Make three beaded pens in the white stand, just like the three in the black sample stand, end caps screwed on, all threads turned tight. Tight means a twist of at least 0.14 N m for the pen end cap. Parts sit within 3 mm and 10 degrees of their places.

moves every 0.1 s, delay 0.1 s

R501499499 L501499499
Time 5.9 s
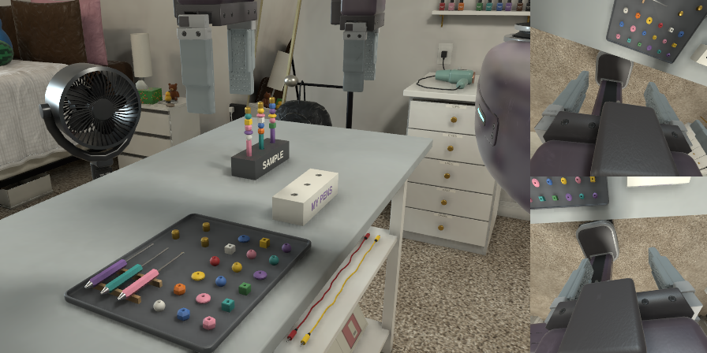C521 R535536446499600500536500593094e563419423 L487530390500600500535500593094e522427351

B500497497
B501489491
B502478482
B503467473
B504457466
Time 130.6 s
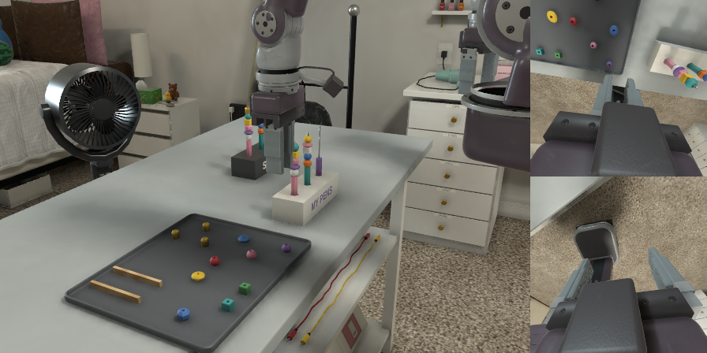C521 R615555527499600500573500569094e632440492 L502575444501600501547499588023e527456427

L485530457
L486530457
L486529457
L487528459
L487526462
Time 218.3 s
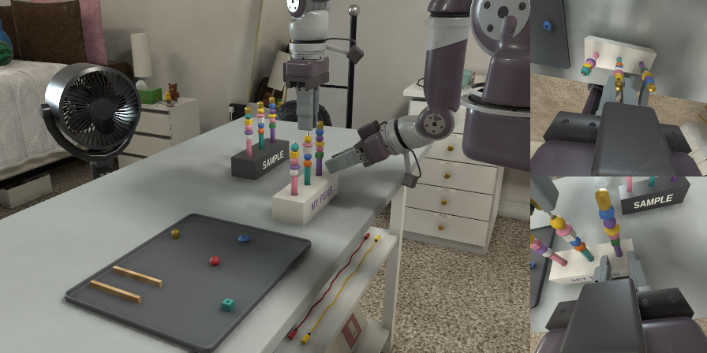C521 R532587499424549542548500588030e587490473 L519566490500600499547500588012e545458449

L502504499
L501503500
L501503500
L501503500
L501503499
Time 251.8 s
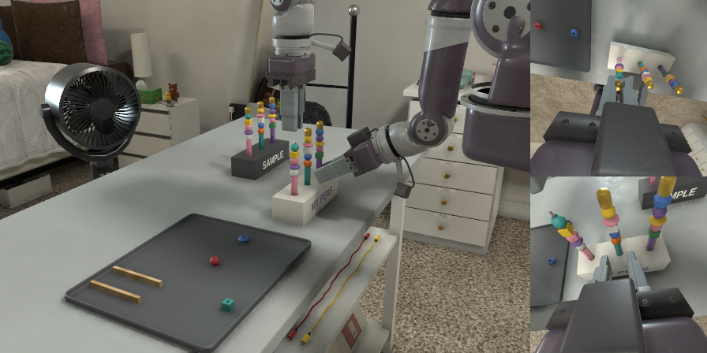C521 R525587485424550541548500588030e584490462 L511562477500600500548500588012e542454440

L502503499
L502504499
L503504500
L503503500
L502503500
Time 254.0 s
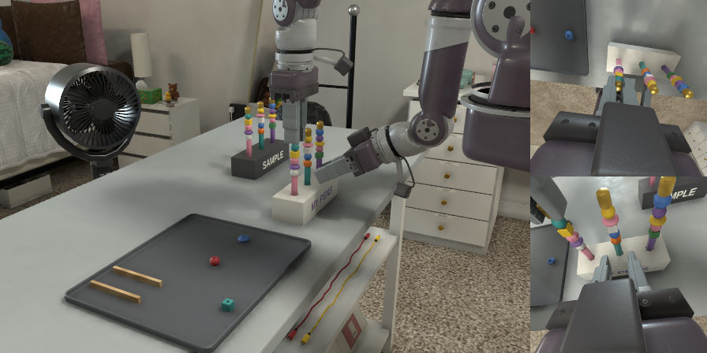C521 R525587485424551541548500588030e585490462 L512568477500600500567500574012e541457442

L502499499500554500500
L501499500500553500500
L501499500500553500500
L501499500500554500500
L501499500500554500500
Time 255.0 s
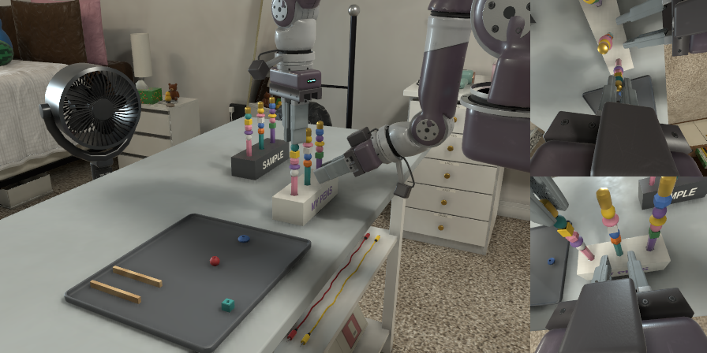C521 R525587485424551541548500588030e584490462 L512568477500600500535500406012e541457443

L501499499501554499500
L502499499501553500500
L502499500500550500500
L501499500500531499500
hold
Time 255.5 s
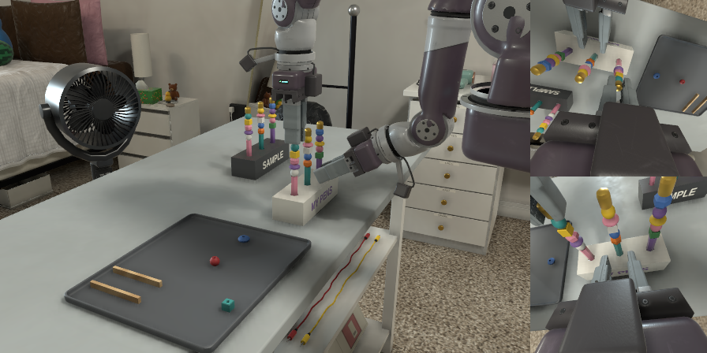C521 R525587485424550541548500588030e584490462 L512568476500600500443500418012e541457443

hold
L502499500500500500500
R501499499 L502499500500497500510
R498499493 L502499500500477500500
R494499487 L502499500500456500500
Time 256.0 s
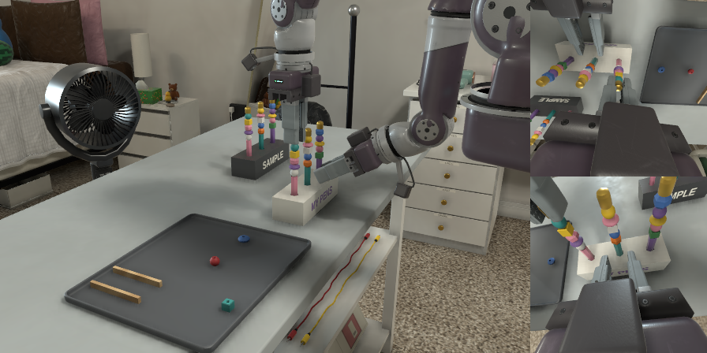C521 R525587485424551541548500588030e584491461 L512568476501600500446500416023e541457443

R493499484 L501499500500447500500
R493500484 L501499499499446500500
R493500484500499500500 L501499500499446501500
R493499484 L501499500500446501500
R494499485 L501499500500446500500
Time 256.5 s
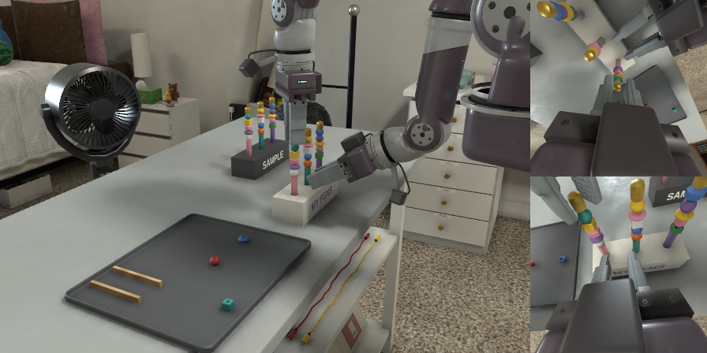C521 R521587476424550541548500588030e583492455 L512568477500600500542500409022e541457442

R495499488 L501499500500445500500
R498499493 L501499500499445500500
R500499498 L502499500499446500500
L502499500500446501500
L501499500500446501500
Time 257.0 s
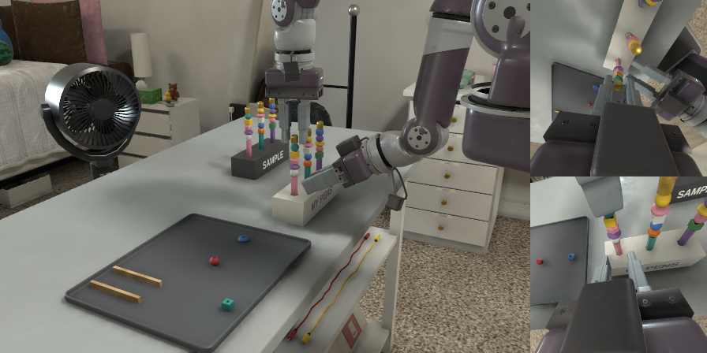C521 R518587472424551541548500588030e583492453 L512568476500600500600500490022e541457443

L501499500500446500500
L501499500500445500500
L501499500500445500500
L501499500500446500500
L501499500500447500500
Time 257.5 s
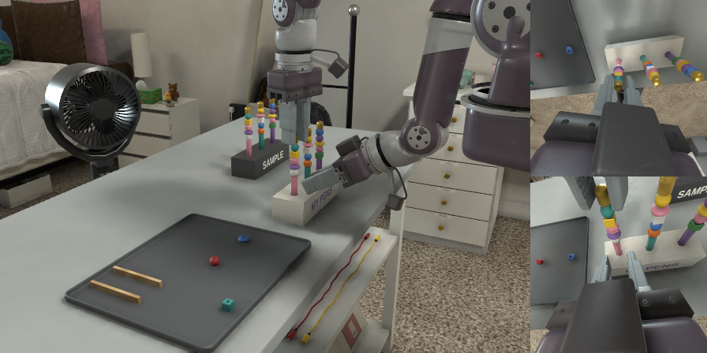C521 R518587472424551541547500588030e583492453 L512568476500600500558500582022e541457443

L502499500500446500500
L502499500500446501500
L501499499499446501500
L501499499500445500500
L501499500500446500500
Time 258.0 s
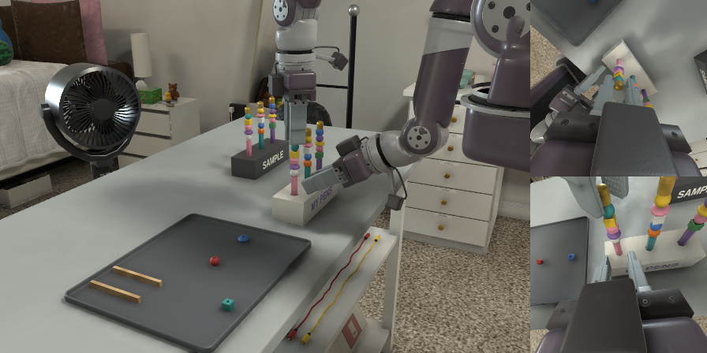C521 R518587472424551541547500588030e583492453 L512568476500600499460500592022e541457443

L501499500500445500500
L502499500500449501500
L502499500500469501500
L501499500500490500500
L501499500500499500500
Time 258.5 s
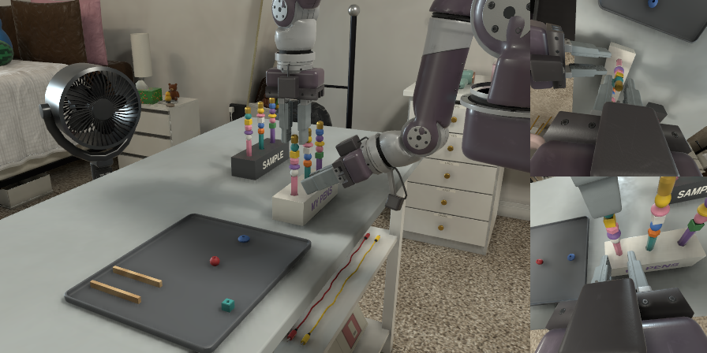C521 R518587472424551541547500588030e583492453 L512568476500600500406500535022e541457443

L501499500500500500478
hold
hold
L502499501
L502499501500504500500
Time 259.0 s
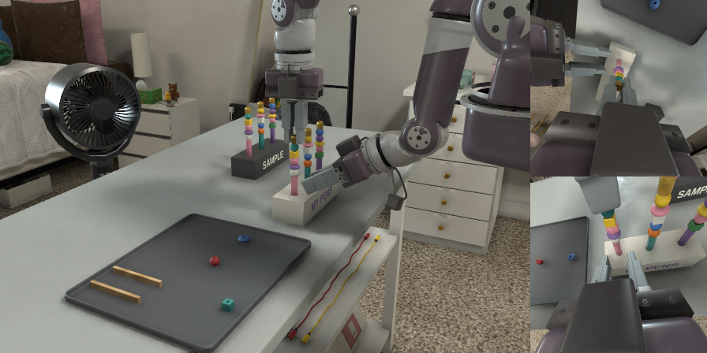C521 R518587472424551541547500588030e583492453 L512568476500600500406501534012e541457443

L501499500500523500500
L501499500500544500500
L501499500501553500500
L502499500501555500500
L502499500500555500500
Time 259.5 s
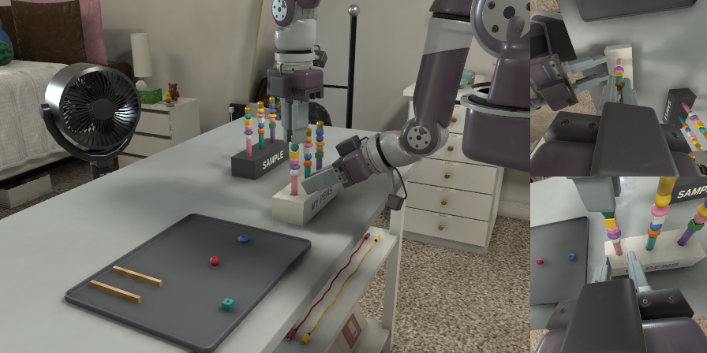C521 R518587472424551541547500588030e583492453 L512568476500600500447500585012e541457443

L501498500500554500500
L501498500500553499500
L501499501500554499500
L502499501500555500500
L502499500501554500500
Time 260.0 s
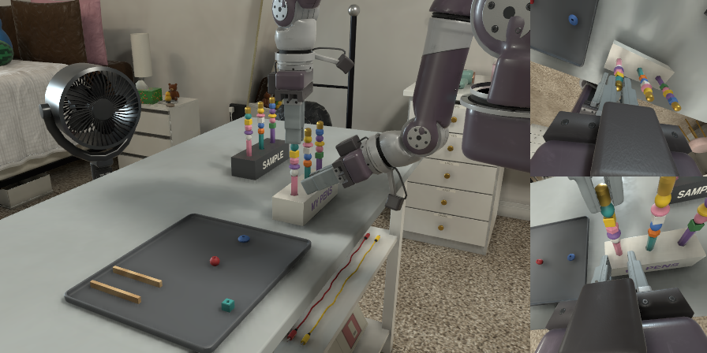C521 R518587472424551541547500588030e583492453 L512568477499600500546501589012e541457443

L502499500501555499500
L502499500500554499500
L502499500500554500500
L502499500500554500500
L502499500500554500500
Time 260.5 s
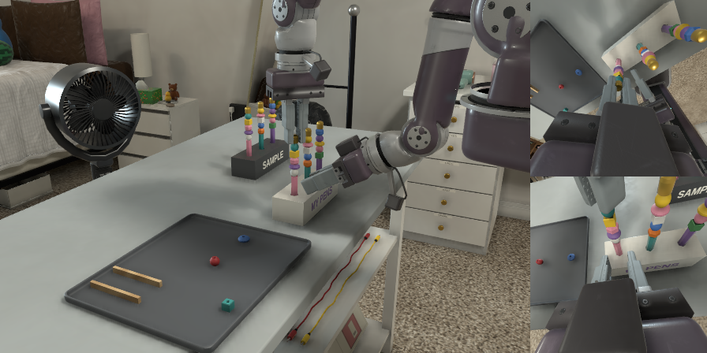C521 R518587472424551541547500588030e583492453 L512568477500600501600500505012e541457443

L501499500500555499500
L501499500500555499500
L502499500500554500500
L502499500500553500500
L502498500500554499500
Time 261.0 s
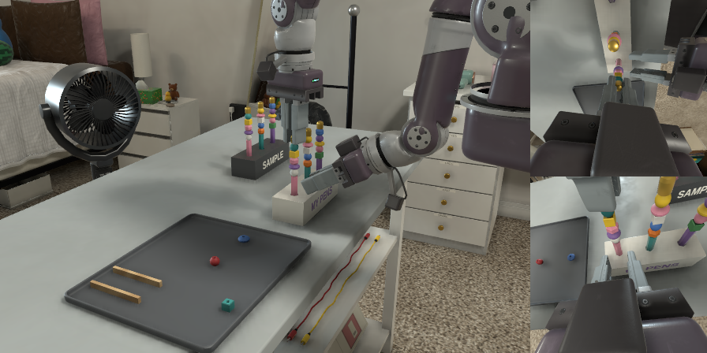C521 R518587472424551541547500588030e583492453 L512568477500600500554500416012e541457443

L501498500500555499500
L501499500501551500500
L502499500501531500500
L502499500500510500500
hold
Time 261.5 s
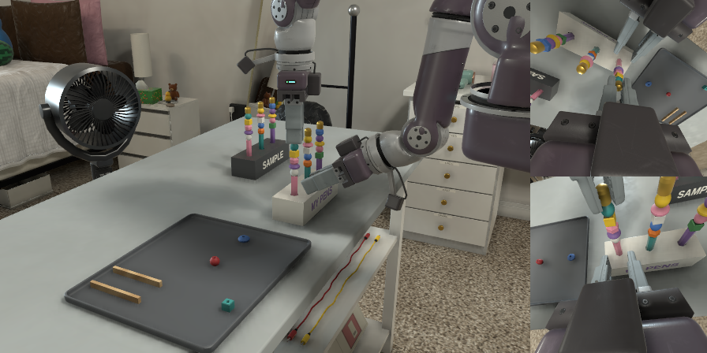C521 R518587472424551541547500588030e583492453 L512568476500600500479500402012e541457443

hold
hold
hold
R502499501
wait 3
R494500503501500501500 L502499500500477500510
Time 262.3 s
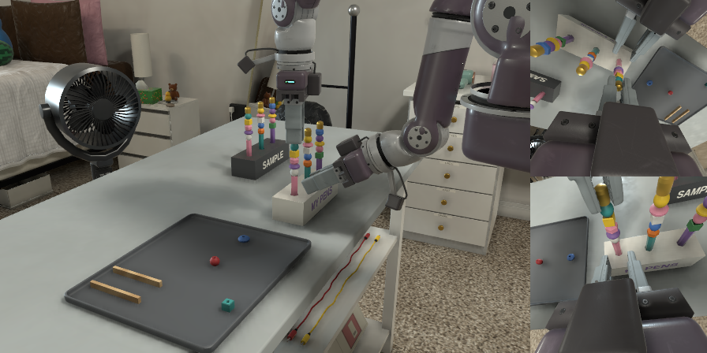C521 R519587473424551541547500588030e583492453 L512568477500600500478500403012e541457443

R487502506 L502499500500454500500
R487503506 L501499500500446500500
R491503505 L501499500500446500500
R494502503 L502499500500445500500
R496502502 L502499500499445500500
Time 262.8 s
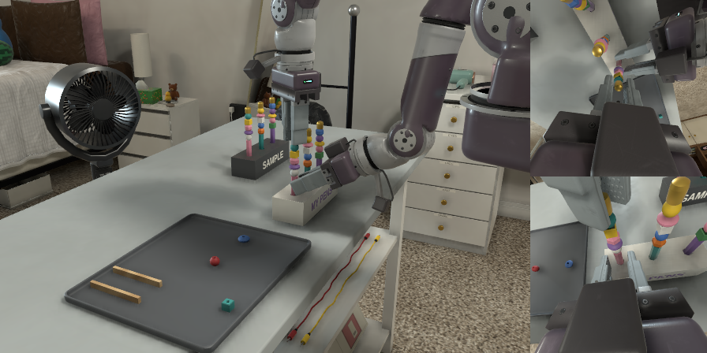C521 R513589475424550541548500588030e580496455 L512568477501600501559500420022e541457443

L501499500499445500500
L501499500500446501500
R501499501 L501499500500446501500
L501499500500446500500
L501499500500446500500
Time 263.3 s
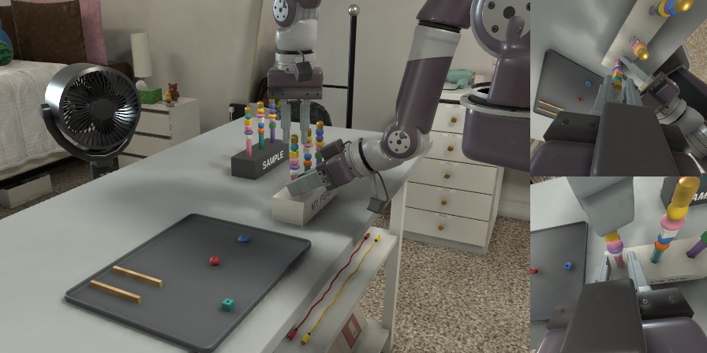C521 R512590476424550541547500588030e580496456 L512568477500600501599500511022e541457443

L501499500499446500500
L502499500499446500500
L502499500500446500500
L501499500500446501500
L501499500500445501500
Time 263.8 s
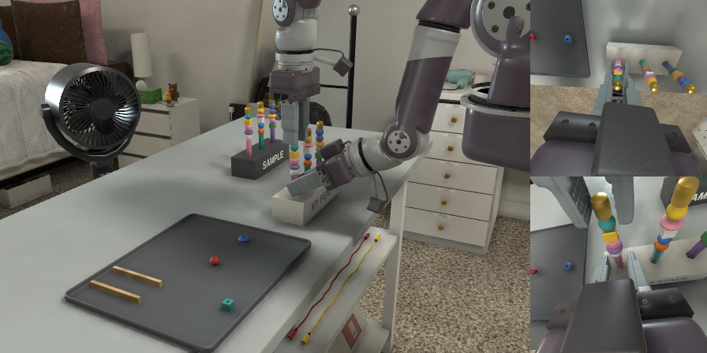C521 R512590476424550541547500588030e580496456 L512568477500600500540500592022e541457443

L501499500500446500500
L501499500500445500500
L501499500500446501500
L502499500500445501500
L502499499500445500500
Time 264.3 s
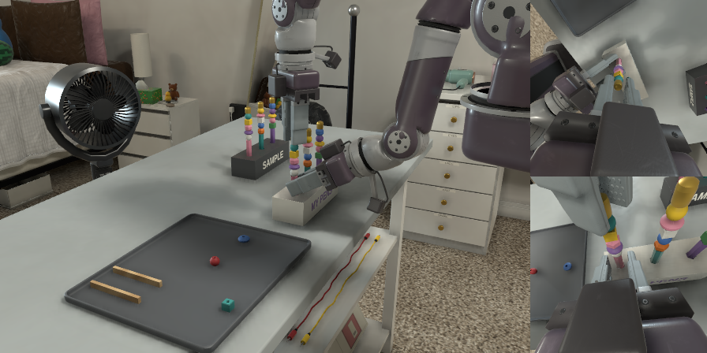C521 R512590476424550541547500588030e580496456 L512568477500600499442500581022e541457443

L502499499500446500500
L501499500500446501500
L501499501500449501500
L501499500500469500500
L501499500500489500500
